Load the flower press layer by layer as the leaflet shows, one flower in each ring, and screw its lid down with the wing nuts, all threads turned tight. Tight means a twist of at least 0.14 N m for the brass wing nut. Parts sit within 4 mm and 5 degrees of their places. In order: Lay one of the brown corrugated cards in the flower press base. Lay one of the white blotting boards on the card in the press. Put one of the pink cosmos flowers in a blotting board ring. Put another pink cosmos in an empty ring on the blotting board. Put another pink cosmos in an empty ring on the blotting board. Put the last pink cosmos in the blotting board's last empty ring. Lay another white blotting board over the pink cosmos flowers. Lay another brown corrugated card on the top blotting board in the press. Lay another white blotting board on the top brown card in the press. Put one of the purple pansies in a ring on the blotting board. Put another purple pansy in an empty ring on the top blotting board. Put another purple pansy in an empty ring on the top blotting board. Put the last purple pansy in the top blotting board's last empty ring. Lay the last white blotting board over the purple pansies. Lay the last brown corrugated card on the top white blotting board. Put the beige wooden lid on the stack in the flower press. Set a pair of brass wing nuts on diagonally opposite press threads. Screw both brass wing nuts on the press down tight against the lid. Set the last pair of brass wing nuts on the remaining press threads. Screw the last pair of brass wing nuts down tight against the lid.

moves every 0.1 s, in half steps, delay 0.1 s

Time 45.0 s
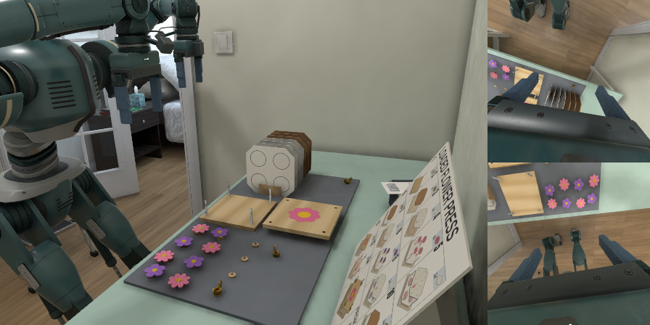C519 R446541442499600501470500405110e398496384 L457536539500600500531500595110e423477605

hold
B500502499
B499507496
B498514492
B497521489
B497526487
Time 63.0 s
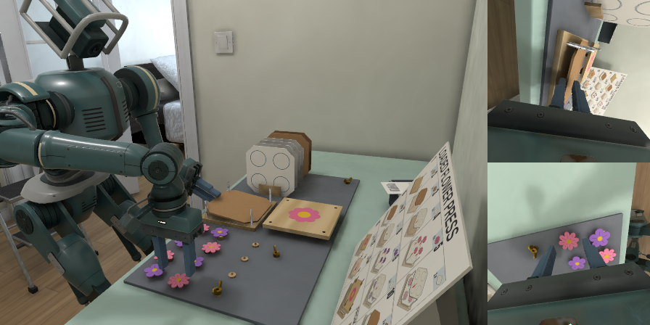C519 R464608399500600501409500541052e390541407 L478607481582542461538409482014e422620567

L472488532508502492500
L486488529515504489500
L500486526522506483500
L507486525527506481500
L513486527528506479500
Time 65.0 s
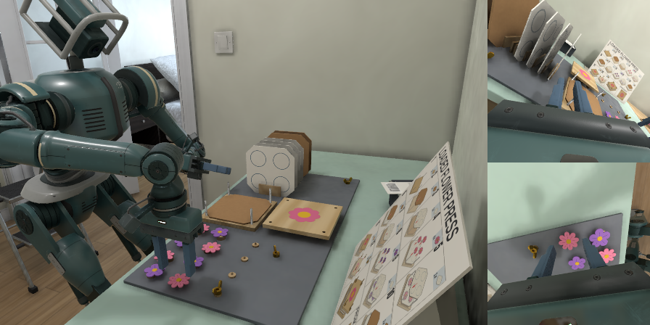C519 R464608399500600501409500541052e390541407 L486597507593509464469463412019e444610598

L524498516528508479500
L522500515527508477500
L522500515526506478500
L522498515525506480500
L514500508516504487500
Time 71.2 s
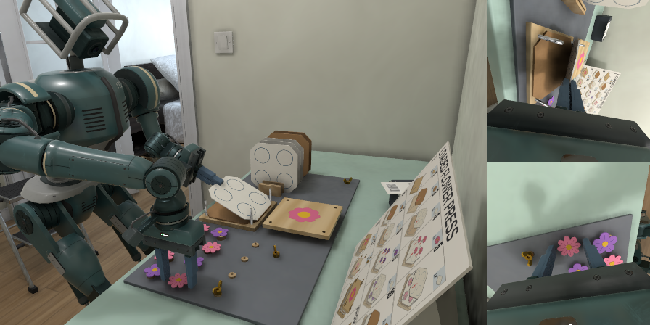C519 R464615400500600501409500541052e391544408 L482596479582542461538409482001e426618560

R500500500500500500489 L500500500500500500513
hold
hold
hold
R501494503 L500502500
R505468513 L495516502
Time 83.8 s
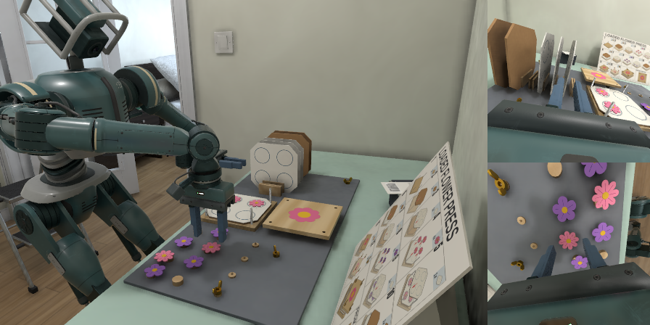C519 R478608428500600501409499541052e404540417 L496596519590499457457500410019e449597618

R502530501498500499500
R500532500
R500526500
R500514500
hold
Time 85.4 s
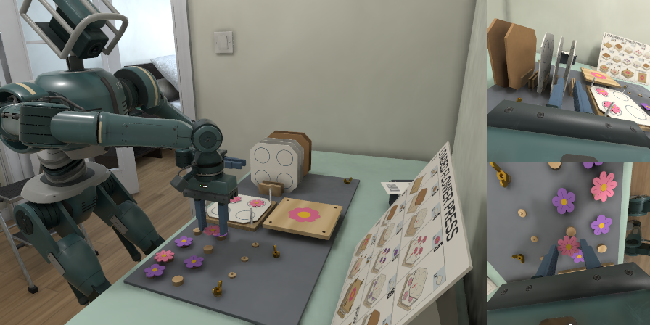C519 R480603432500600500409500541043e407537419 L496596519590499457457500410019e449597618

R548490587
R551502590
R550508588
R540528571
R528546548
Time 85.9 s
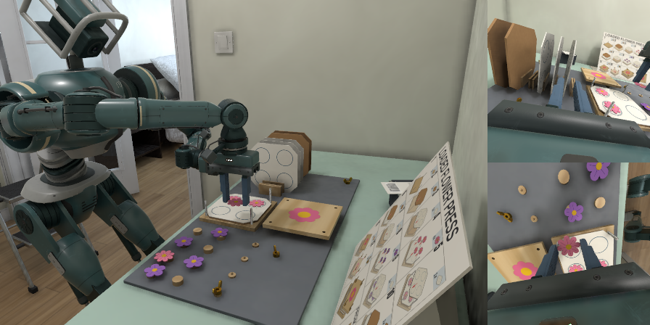C519 R493599455500600500409500541043e421536436 L496596519590499457457500410019e449597618

R515556526
R506550511
R503530503
R500510500
hold
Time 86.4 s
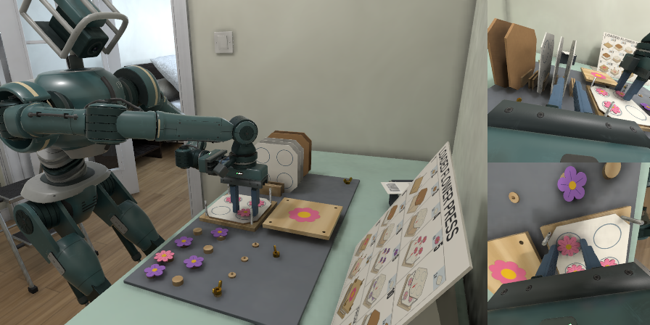C519 R497611463500600500409500541043e426543443 L496596519590499457457500410019e449597618

hold
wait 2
R502500501
hold
R500502500
R500502500500500500509
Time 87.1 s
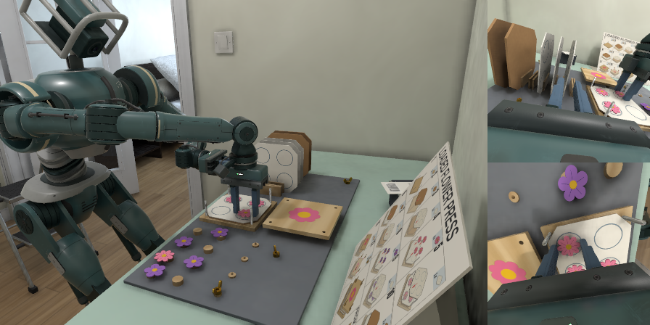C519 R497611463500600500409500541043e426543443 L496596519590499457457500410019e449597618

R500502500
hold
hold
hold
R500490500
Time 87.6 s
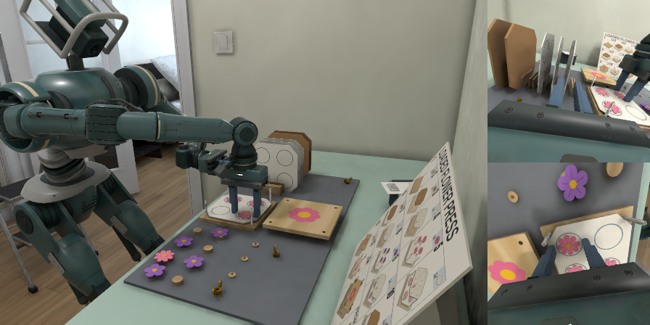C519 R497612463500600500409500541052e426544443 L496596519590499457457500410019e449597618

R496476498
R488448488
R472430473
R449448451
R430480434
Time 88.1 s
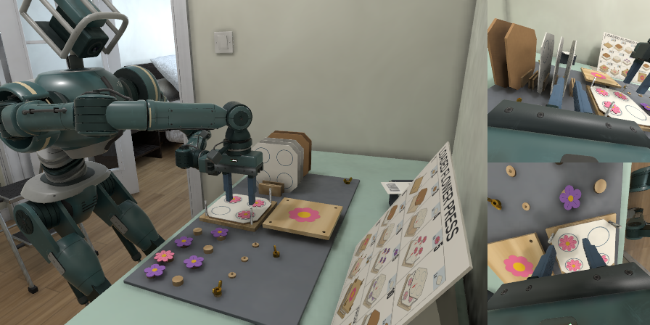C519 R493600459501600500409501541052e423538438 L496596519590499457457500410019e449597618

R420498426
R419502423e423482425
R419504423e422488433
R420506426
R420516426
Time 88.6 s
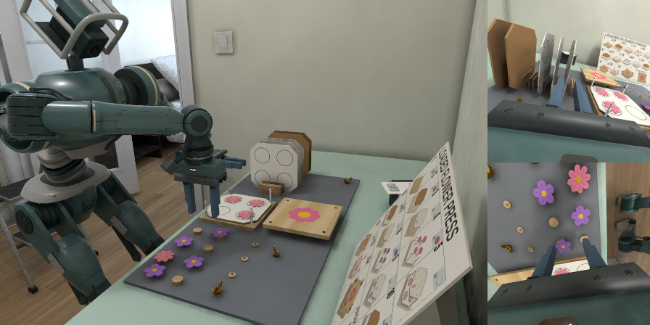C519 R471599438500600500409500541052e402533416 L497596519590499457457500410019e449597618

R426528428
R434538436
R444542447
R469526470
R490508492
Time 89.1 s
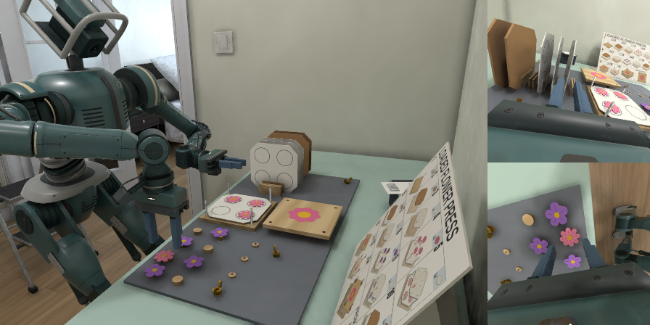C519 R453608421500600500409500541052e382537404 L496596519590499457457500410019e449597618

hold
hold
R500516500
R500528500
R502530501
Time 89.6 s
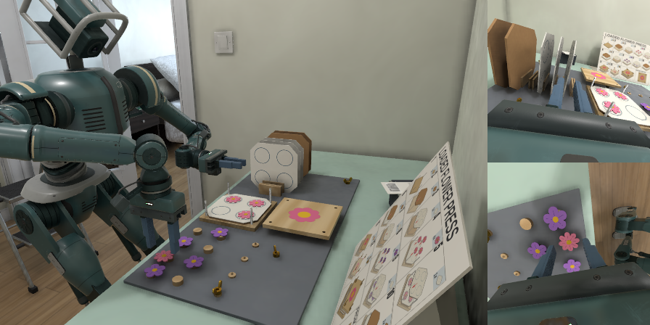C519 R453611421500600500409500541052e381538404 L496596519590499457457500410019e449597618

R502524501
R499514502
hold
hold
R501500498500500500490
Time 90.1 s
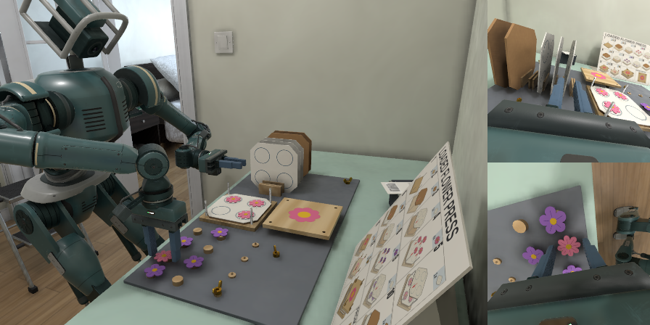C519 R453615421500600500409500541052e382540404 L496596519590499457457500410019e449597618

hold
R500500500
R499500502500500500497
R499494502
R504468506e503478503
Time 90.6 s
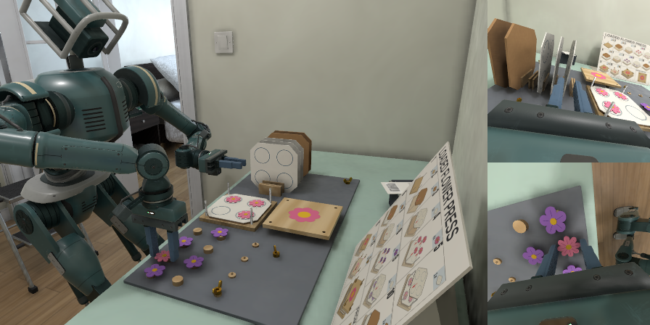C519 R453615421500600500409500541042e382540404 L496596519590499457457500410019e449597618

R510442517500500500496e510472506
R520430536500500500509e517468511
R528436553e534470518
R537460567
R546486577
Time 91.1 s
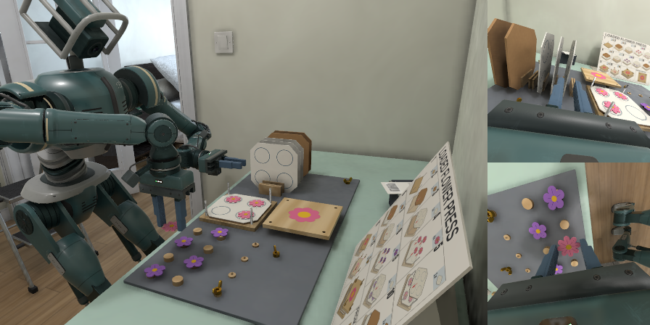C519 R458599430500600500409500541042e386533406 L496596519590499457457500410019e449597618

R550500583
R548500587500500500500
R547498584
R548500583
R548504583
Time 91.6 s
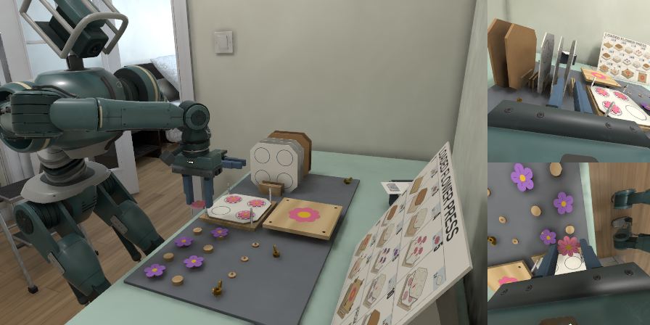C519 R471599453499600500409499542043e404532417 L496596519590499457457500410019e449597618

R545512579e554502557
R534530559
R521546537
R511552520
R507546509
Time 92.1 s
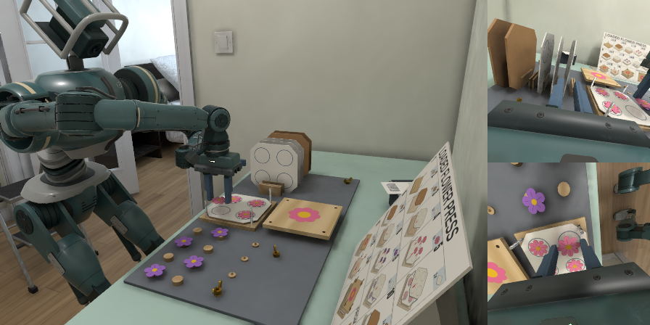C519 R480606470499600500409499542043e417535431 L496596519590499457457500410019e449597618

R502528501
hold
hold
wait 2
R500500500
L510500498
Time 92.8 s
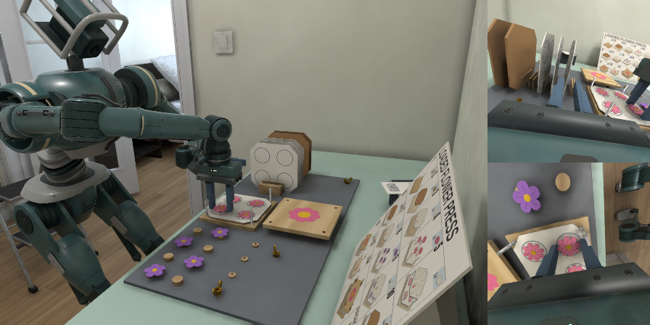C519 R481611470500600500409500541043e418539432 L496596519590499457457500410019e449597618

R500502500 L526502489502500501500
L537502485
R500504500 L535502484
R500502500 L524500488499498502500
L511500494
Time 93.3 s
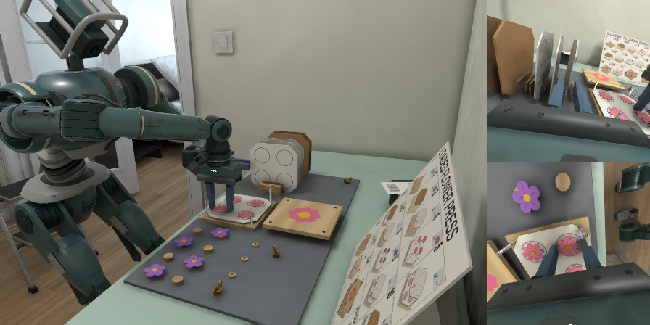C519 R481612470500600500409500541043e418539432 L503597517591500457457500409019e452597615

L503500499502500501500
hold
R500500500499500502510 L500500500500500500481
L500500500
R500500500500500500500
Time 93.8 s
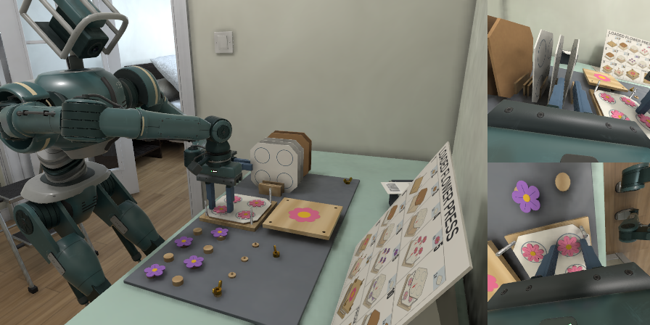C519 R481612470499600500409499541047e419539432 L505597516591501458458500409013e452597614

hold
R500494500 L492480503
R500486500 L476448510
R496464494 L470436514497500501500e511480509
R489436480 L476450510491498505500
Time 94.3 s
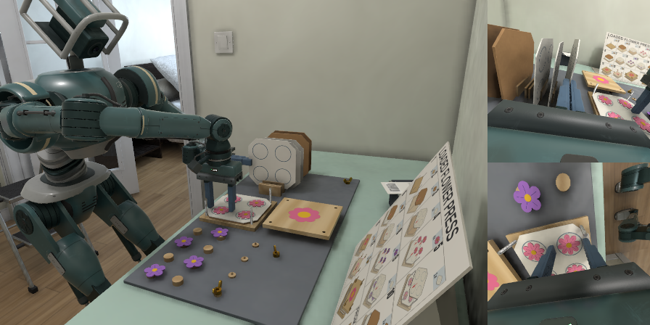C519 R481610470499600500409499541053e419538432 L502591517591501458458500409001e453596615

R479438457 L488466504485496511500
R464466429 L494478500478494517500
R456488413 L494484498472492521500
R455498406 L494486498469492522500
R453500405 L496486498469492524500
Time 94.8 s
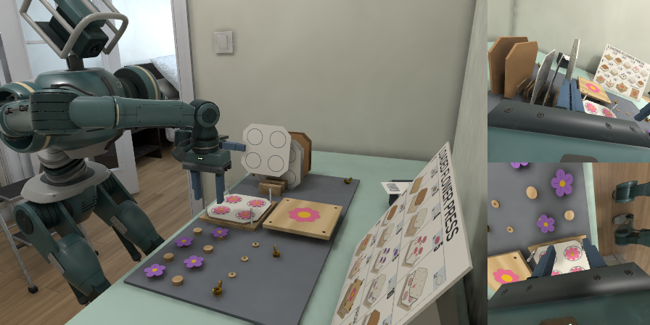C519 R474599456499600500409499542053e408532421 L498582518592506462463480409001e454597612

R452500407e435498454 L495486496469490522500
R454502407e434498460 L495488496469490522500
R455506406e439508464 L494488498469492522500
R456514408e438510468 L496488498478494517500
R455524410 L498494499490496509500
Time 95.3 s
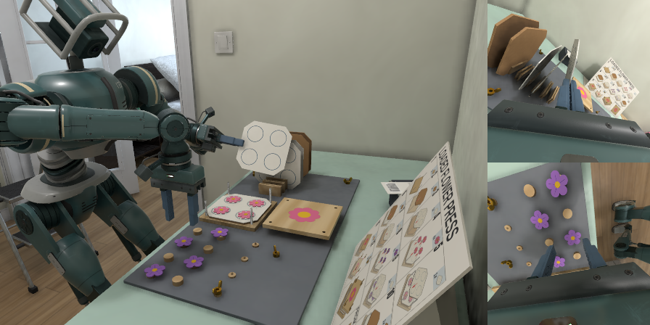C519 R461599430499600500409499541053e390533408 L497579517593515466478448417001e453602603

R459532416
R465538427
R476532449
R488516476
hold
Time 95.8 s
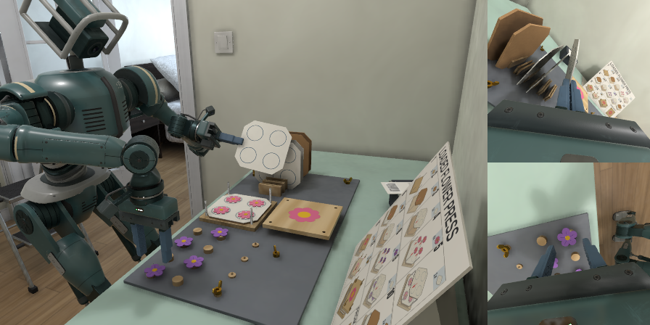C519 R451608409499600500409499541053e377538403 L497578517593518467482443420001e452603602

hold
hold
L491504481488498508500
L479508463476494516500
L475508457472492521500
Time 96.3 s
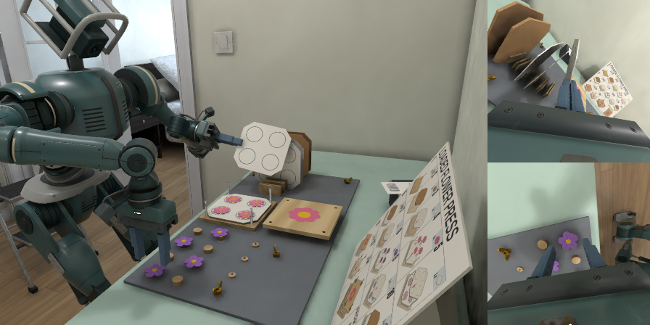C519 R450608408499600500409499541053e377538403 L495578514592519467485438423001e452604599

L474508459474492522500
L476510460474492522500
L475510457472492521500
L476508458472492521500
L476508460472492521500
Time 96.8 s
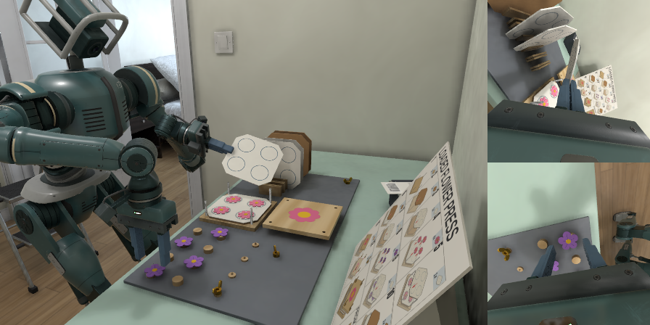C519 R450608408499600500409499541053e377538403 L488581503590529468505419441001e446611581

L476508460473492519500
L475508457473492519500
L475510457472494521500
L478512459475494520500
L480520459477494519500
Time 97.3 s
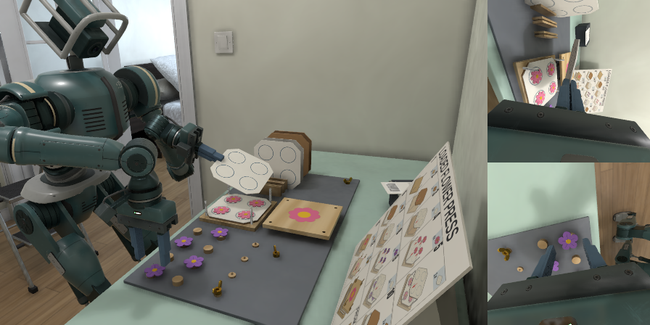C519 R450608408499600500409499541053e377538403 L482583491586538465526410465001e437614566

L485530459479494515500
L490538461482496512500
L494540467487496510500
L497526481493498506500
L499508493
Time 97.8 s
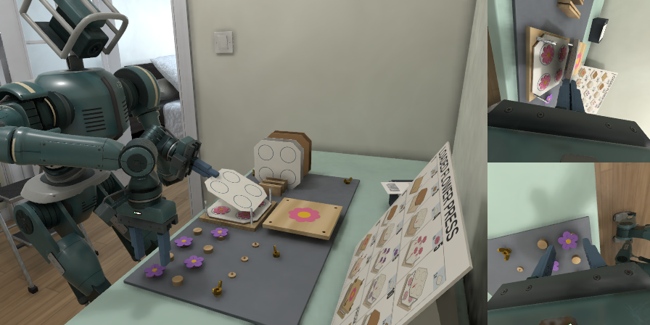C519 R450608408499600500409499541053e377538403 L479592481582543463539410482001e429616560

hold
hold
L509508495499502497500
L515514491
L512516492501502498500
L509510495501502498513
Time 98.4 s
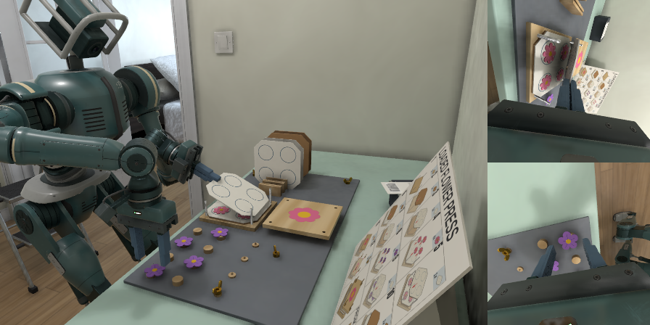C519 R450608408499600500409499541053e377538403 L480594480582542462538409482001e429617561

L505506498
L503502499
hold
L498502499
L495516502
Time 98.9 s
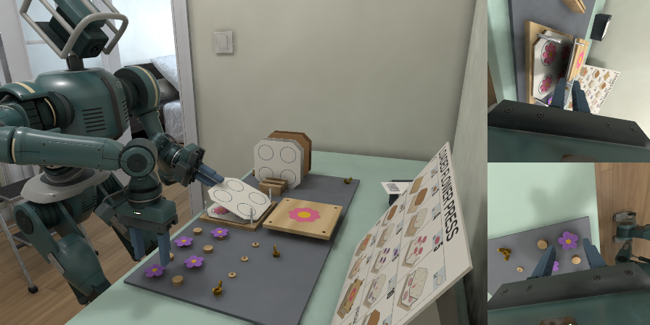C519 R450608408499600500409499541053e377538403 L481596479582541461537409482014e430617561

L492530503
L492536503
L491536505
L491528505
L489518506
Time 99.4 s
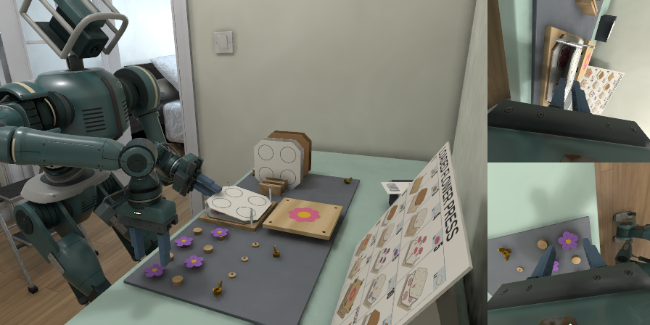C519 R450608408499600500409499541053e377538403 L479604480582541461537409482014e427619565

L471504518
L458490534501500498500
L475484546510502491500
L501482550522506483500
L516480554528506479500
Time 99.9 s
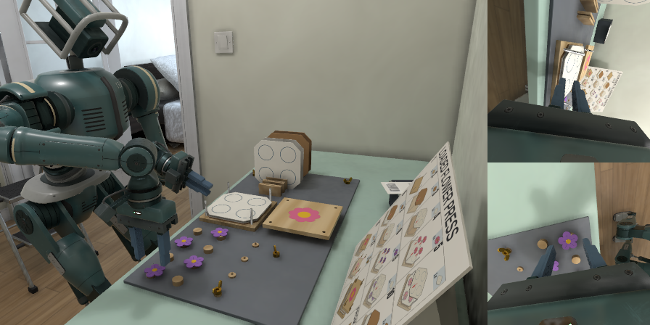C519 R450608408499600500409499541053e377538403 L473603488584540462532408476014e424621572

L521480554531508478500
L524482553531508478500
L528484553530508475505e541482558
L530488553530508475500e541478563
L531494552531506478500e536476565
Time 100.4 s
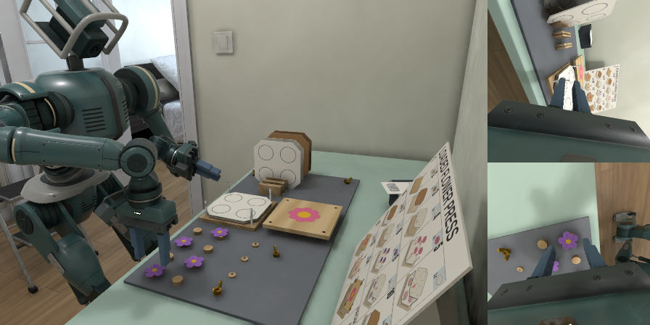C519 R450608408499600500409499541053e377538403 L479598503589531465510415449019e433618586

L533496551531506478500e531472567
L536498549529508477500
L536498549529508477500
L536498549529508477500
L536498549531508476500
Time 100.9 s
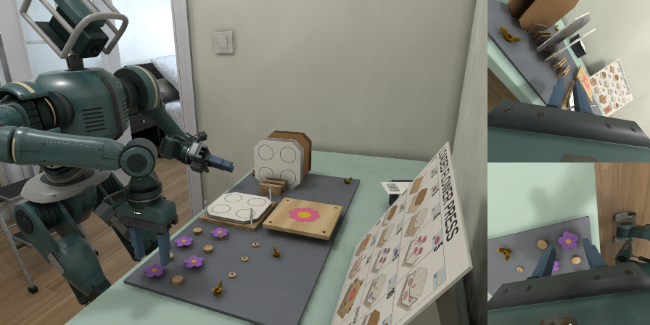C519 R450608408499600500409499541053e377538403 L489597517592521466489433427019e442609605

L534498549531508476500
L532498548529508477500
L534498549529508477500
L534498549531508478500
L534498549531508478500
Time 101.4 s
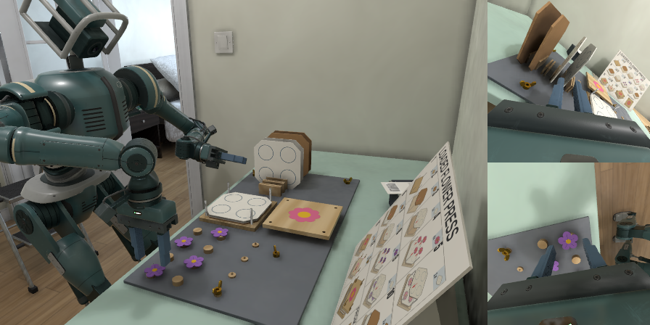C519 R450608408499600500409499541053e377538403 L498597531593510464470461413019e445596624

L534498549529506477500
L534500549529506477500
L532500548529508477500
L529500545528508479500
L519500527519504486500
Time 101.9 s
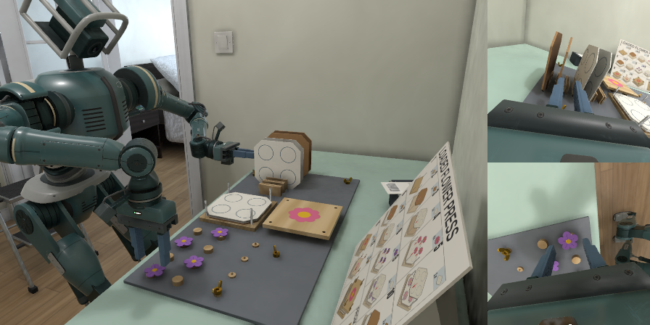C519 R450608408499600500409499541053e377538403 L507596544591501459459494409019e445580637

hold
L500500500500500500500
hold
L503500499
L518500494
L535500489
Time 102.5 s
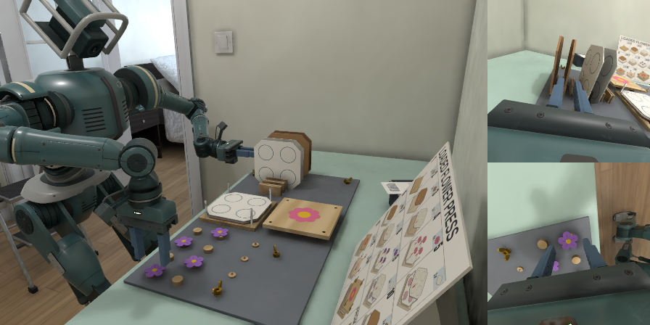C519 R450608408499600500409499541053e377538403 L510596546591500458458500409019e444576640

L538502486499500502500
L531502487
L516500492
hold
L500500500
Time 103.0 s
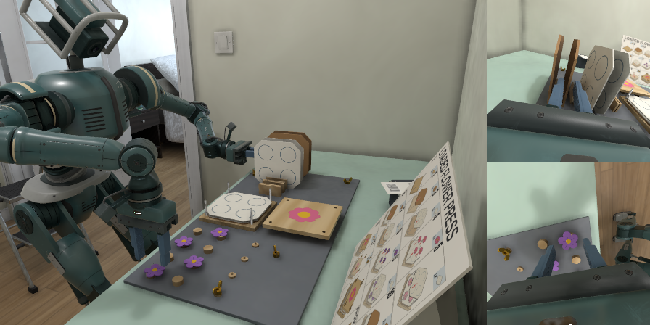C519 R450608408499600500409499541053e377538403 L517596543591500458458500409019e447579636

L500500500500500500481
hold
hold
hold
L500494500
L500462500
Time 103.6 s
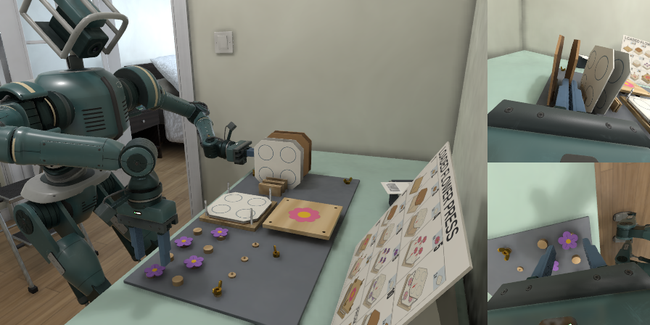C519 R450608408499600500409499541053e377538403 L517596543591500458458500409003e447579636

L500424500
L500402500
L500396500
L503394499
L503396499
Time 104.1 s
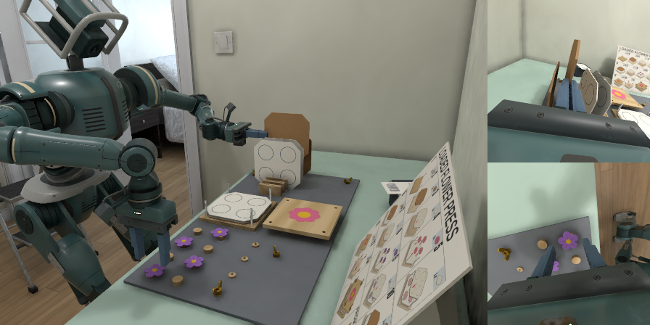C519 R450608408499600500409499541053e377538403 L517577543591501458458500409003e449570639

L499410497497498501500
L493426491495498502500
L485458472487496510500e533510468
L476488458477494519500
L471504449472492521500
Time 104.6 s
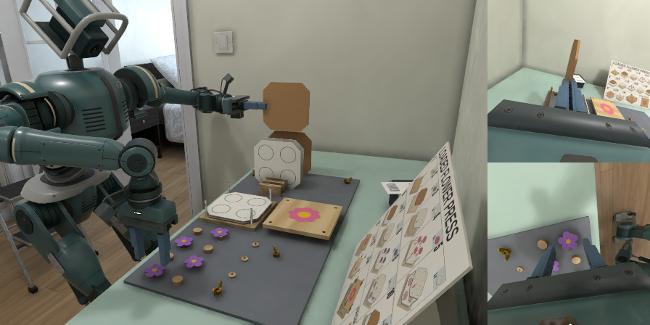C519 R450608408499600500409499541053e377538403 L516555540591502459459494409003e455566636

L469506448470492520500
L470508447471492523500
L469512448471492523500
L469514448472492521500
L469516450472492521500
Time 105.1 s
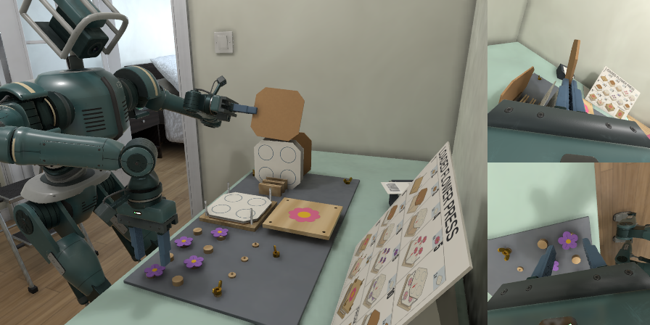C519 R450608408499600500409499541053e377538403 L507557526593511464470462412003e465580615

L468520452472492521500
L468524452471492523500
L469528455471492523500
L468532457472492521500
L468532457472492521500
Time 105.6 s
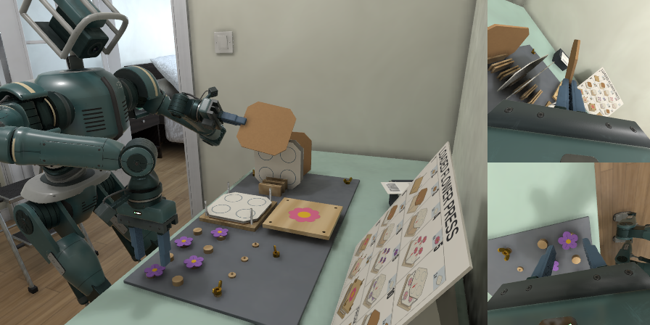C519 R450608408499600500409499541053e377538403 L499563513592521467488435425003e466591592

L468534457472492521500
L466536456472492521500
L466536456472492521500
L467536458474492522500
L467536458472492521500
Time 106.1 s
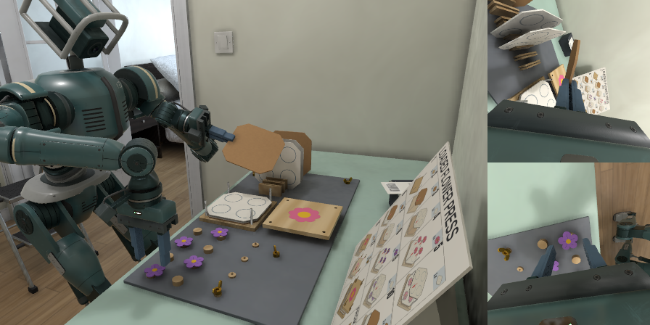C519 R450608408499600500409499541053e377538403 L489572501589530467508417445003e458601576

L466536456471492523500
L468536457472494521500
L473538456473494519500
L477542456475494518500
L485546457480494518500
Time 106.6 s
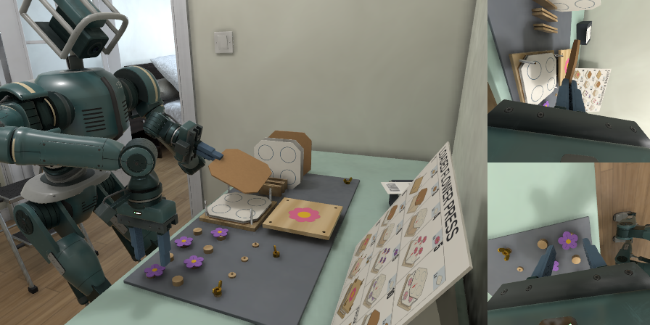C519 R450608408499600500409499541053e377538403 L481583489585539464529409470003e447609565

L492544462484496513500
L497526477491498507500
hold
L500500500
hold
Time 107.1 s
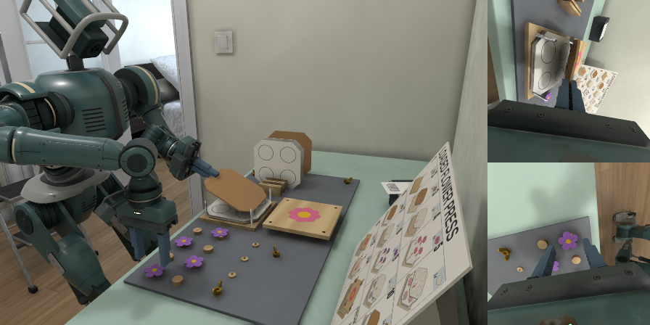C519 R450608408499600500409499541053e377538403 L479591481582543462539410482003e440612562

L502500501
L508506497
L516512493501502498500
L516514493
L509512495500502500511
L503506497
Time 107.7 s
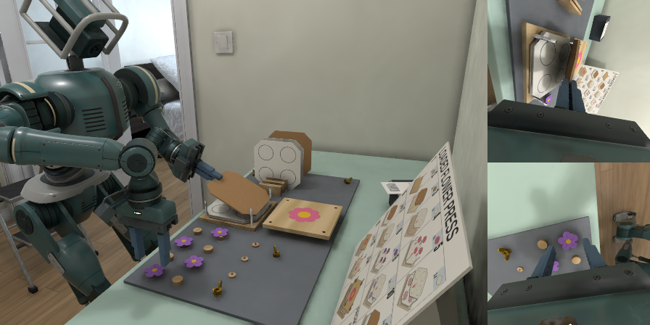C519 R450608408499600500409499541053e377538403 L481593480582543462538409481003e441612563

hold
hold
L500502500
L495518502
L490534504
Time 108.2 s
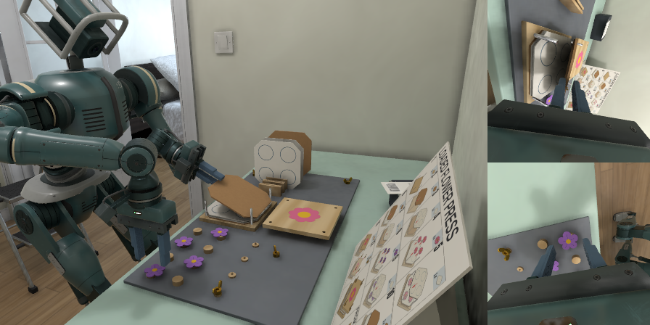C519 R450608408499600500409499541053e377538403 L482595479582543461538410481014e441612563

L489540506
L490536504
L492528503
L490518504
L475504518
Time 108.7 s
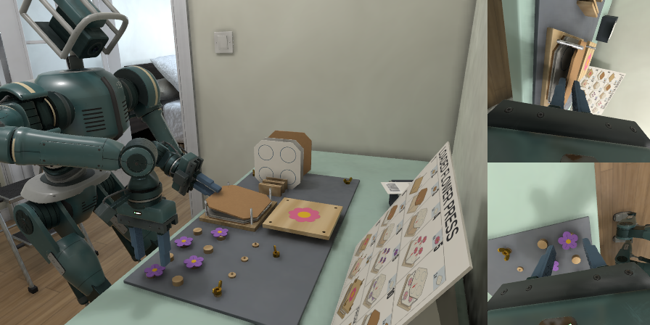C519 R450608408499600500409499541053e377538403 L479604481582543461538410481014e438615568

L461492531501500498500
L470488535508502492500
L490488535516504487500
L505488535522506483500
L511486535528506479500
